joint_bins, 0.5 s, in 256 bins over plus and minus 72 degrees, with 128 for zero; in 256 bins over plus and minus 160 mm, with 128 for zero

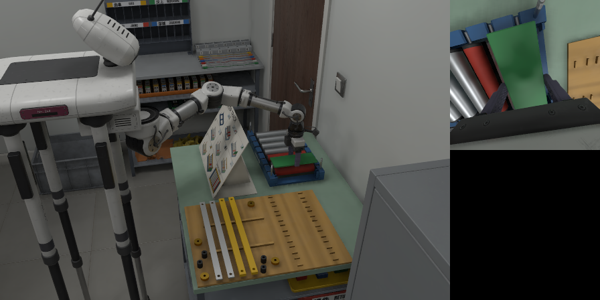R joints -42 100 108 68 -107 -77 -23, 867 107 93, 0 -1 -100, 1 -100 1, 74. Torso joints 674. Base. Camera 293 -1411 1169, 15 83 -54, 98 -18 -2

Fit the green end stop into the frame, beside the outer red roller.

128 126 129 128 129 129 128 149 128 128 128 128
